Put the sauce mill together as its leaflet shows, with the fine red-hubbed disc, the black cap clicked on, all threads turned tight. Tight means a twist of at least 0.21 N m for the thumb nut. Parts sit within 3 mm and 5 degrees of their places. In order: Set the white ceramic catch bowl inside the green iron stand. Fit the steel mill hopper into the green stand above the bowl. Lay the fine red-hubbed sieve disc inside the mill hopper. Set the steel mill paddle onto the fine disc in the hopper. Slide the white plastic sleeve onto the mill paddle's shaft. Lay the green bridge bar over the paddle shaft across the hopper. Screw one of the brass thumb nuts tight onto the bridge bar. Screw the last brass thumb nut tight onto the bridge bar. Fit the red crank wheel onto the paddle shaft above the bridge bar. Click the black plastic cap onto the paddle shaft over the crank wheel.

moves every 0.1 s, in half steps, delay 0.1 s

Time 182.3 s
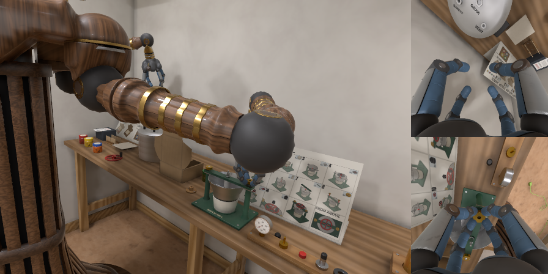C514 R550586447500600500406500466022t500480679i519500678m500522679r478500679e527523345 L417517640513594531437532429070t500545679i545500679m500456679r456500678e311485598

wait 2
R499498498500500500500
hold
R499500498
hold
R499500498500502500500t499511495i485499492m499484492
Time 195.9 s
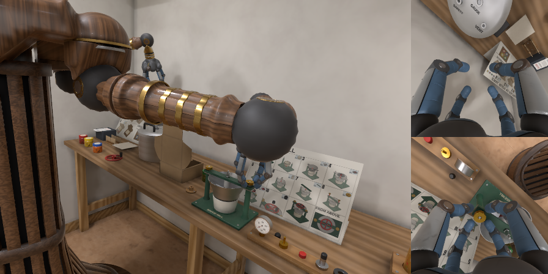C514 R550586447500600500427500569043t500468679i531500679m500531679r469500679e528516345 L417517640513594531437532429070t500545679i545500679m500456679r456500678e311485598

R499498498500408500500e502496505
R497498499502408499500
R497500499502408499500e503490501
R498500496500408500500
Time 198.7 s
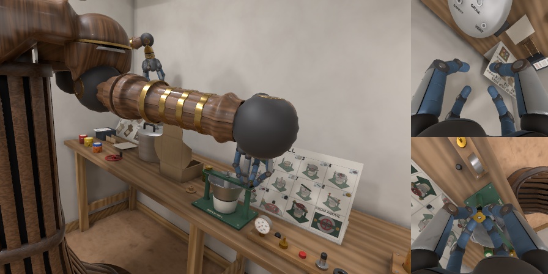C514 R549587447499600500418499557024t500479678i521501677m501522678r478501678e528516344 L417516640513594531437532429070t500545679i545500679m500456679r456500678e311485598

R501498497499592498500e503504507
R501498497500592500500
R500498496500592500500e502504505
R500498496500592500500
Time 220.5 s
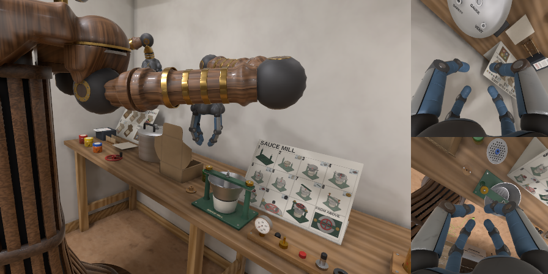C514 R503558472501600500564499424038t500471679i528500679m500529679r471500679e540497373 L417517640513594531437532429070t500545679i545500679m500456679r456500678e312485597

R393530555502460504500e519512619
R393530555502460504500e512514627
R394530557501460502500
R395532559501460502500
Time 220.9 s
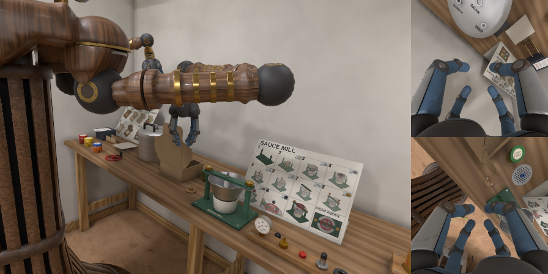C514 R479564485501600499585499447038t500471679i528500679m500529679r471500679e544498400 L417517640513594531437532429070t500545679i545500679m500456679r456500678e312485597

R398532560501460502500
R398532562503460501500
R402532565503460501500
R404530568501460502500e454520631
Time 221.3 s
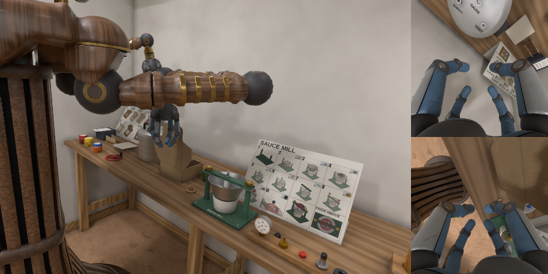C514 R457572499501600499597499475038t500471679i529500679m500529679r471500679e540502433 L417517640513594531437532429070t500545679i545500679m500456679r456500678e312485597

R404530570501460502500e448520623
R407532571503460501500e439520616
R409532575503462501500e436522606
R412530577503462501500e428528601
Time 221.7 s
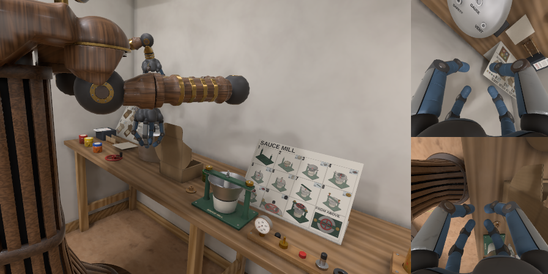C514 R436579516501600499600499506038t500471679i529500679m500529679r471500679e528506462 L417517640513594531437532429070t500545679i545500679m500456679r456500678e312485597

R413530579503460501500e426528593
R413532579503460503500e422522584
R416530580503460501500e420520576
R417530584503460501500e416520571
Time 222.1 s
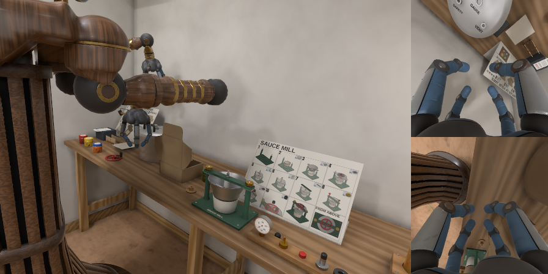C514 R416586534500600499593500536038t500471679i529500679m500529679r471500679e510510484 L417517640513594531437532429070t500545679i545500679m500456679r456500678e312485598

R418532586503462501500e413538564
R417532584503462501500
R417532584503460501500
R419534583503462501500
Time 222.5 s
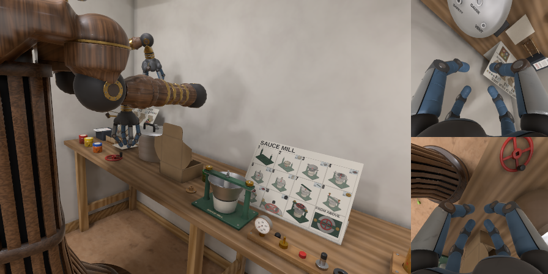C514 R398593553501600498578500562038t500471679i529500679m500529679r471500679e490517500 L417517640513594531437532429070t500545679i545500679m500456679r456500678e312484598

R419534583503466503500e397516545
R419536583505472502500e396516537
R423536581504478500500e391520530
R433534570504486500500e398522522
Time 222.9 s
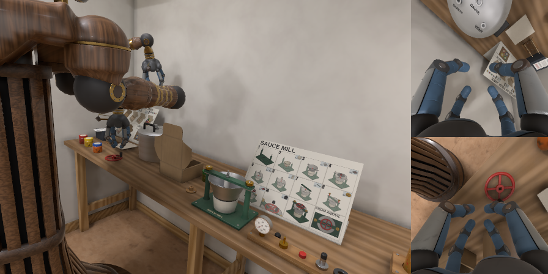C514 R379601571500600498561501579038t500471679i529500679m500529679r471500679e466521510 L417517640513594531437532429070t500545679i545500679m500456679r456500678e312485598

R449534556504492500500e411518517
R467526539
R484518523
R496512511503500501500
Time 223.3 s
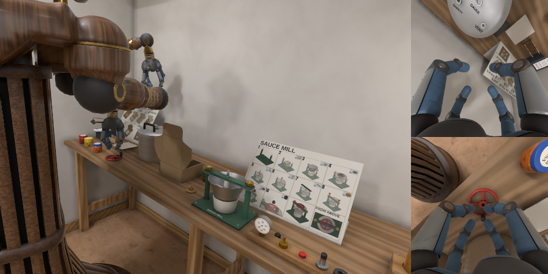C514 R368608582501600499556501583038t500471679i529500679m500529679r471500679e446524514 L417517640513594531437532429070t500545679i545500679m500456679r456500678e312485598

R500504504
hold
hold
hold
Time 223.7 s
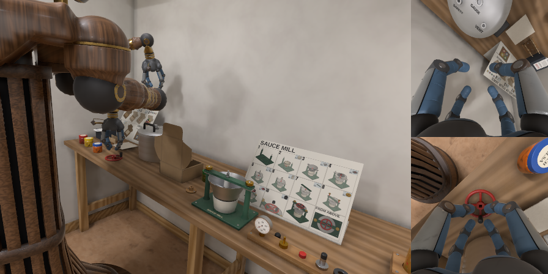C514 R368609584500600499556500583038t500471679i529500679m500529679r471500679e444525514 L417517640513594531437532429070t500545679i545500679m500456679r456500678e312485598

hold
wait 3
R502498495
hold
R501498497
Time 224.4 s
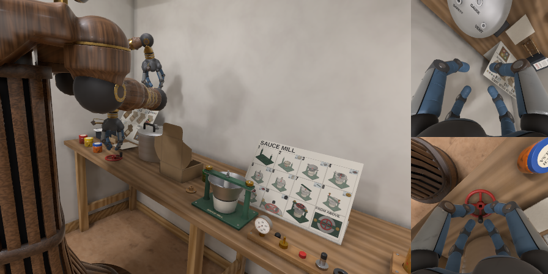C514 R368609584500600500556500583038t500471679i529500679m500529679r471500679e445525514 L417517640513594531437532429070t500545679i545500679m500456679r456500678e312485598

hold
hold
R500506500e487498500
R499514503501498502500
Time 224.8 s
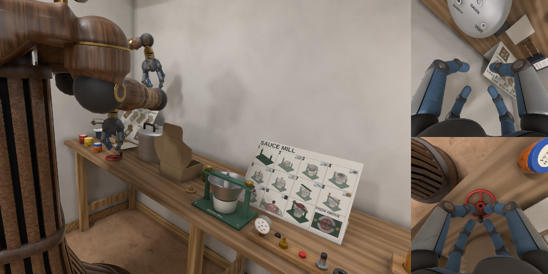C514 R368609584500600500556500583038t500471679i529500679m500529679r471500679e445525514 L417517640513594531437532429070t500545679i545500679m500456679r456500678e312485598

R499526503
R500538500502498499500
R499538498
R498538496
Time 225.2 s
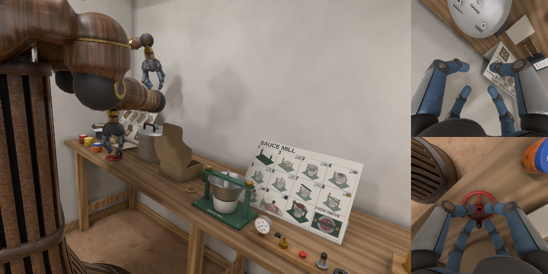C514 R368616585500600500555500584038t500471679i529500679m500529679r471500679e443528513 L417517640513594531437532429070t500545679i545500679m500456679r456500678e312484598

R499532498
R501526497
R500518496
R501510497
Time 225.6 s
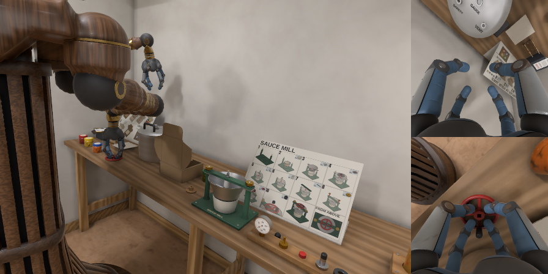C514 R368624585500600500555500584038t500471679i529500679m500529679r471500679e442532513 L417517640513594531437532429070t500545679i545500679m500456679r456500678e312484598

hold
hold
Rt500505500i495500500m500495500r505500500
hold
Rt500505500i495500500m500495500r505500500
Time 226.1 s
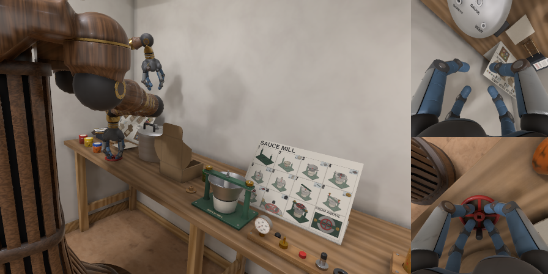C514 R368624585500600500555500584034t500473679i527500679m500527679r473500679e442533513 L417517640513594531437532429070t500545679i545500679m500456679r456500678e312484598

Rt500499500i495500500m500494500r505500500
Rt500499500i498500500m500495500r505500500
Rt500503499i496500498m500496498r504500498
Rt500509496i489501494m500490494r510500494
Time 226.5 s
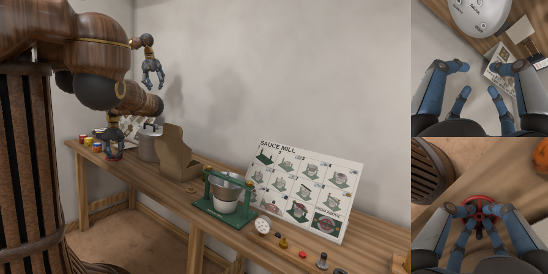C514 R368624585500600500555499584029t500474679i524499680m500523680r476500680e442533513 L417517640513594531437532429070t500545679i545500679m500456679r456500678e312484598

R498502496t500513494i483501490m500484490r516500490
Rt500512494i482501490m500483490r517500490
Ri483500491r517500491
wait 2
R504488494500500500500e499490503
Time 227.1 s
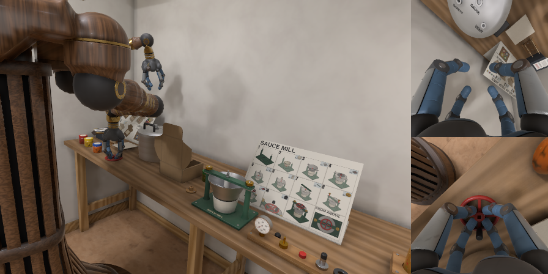C514 R368624585500600500555500584025t500477678i523500678m500522678r478500678e442533513 L417517640513594531437532429070t500545679i545500679m500456679r456500678e312484598

R509476487e512482503
R524462471
R542458452500502500500
R562456434500506500500e596484485
